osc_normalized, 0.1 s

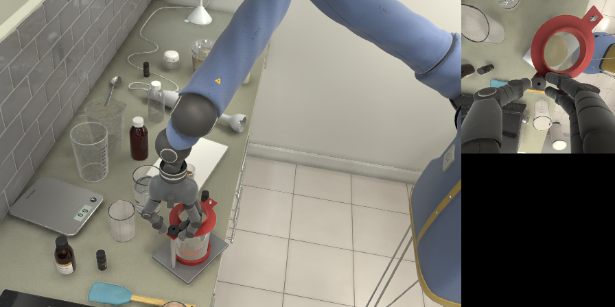R 760 127 1078, -1 0 -100, -99 -13 0, 27, tips 0 -26 176, 15 23 177, -15 25 178. Base. Camera 559 892 2022, 8 -75 -66, -98 -18 8

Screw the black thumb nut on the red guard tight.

[0.000, 0.000, 0.000, 0.000, 0.000, 0.000, 0.75, 0.000, 0.000, 0.000, 0.000, 0.000, 0.000, 0.000, 0.000, 0.000, 0.000, 0.000, 0.000]
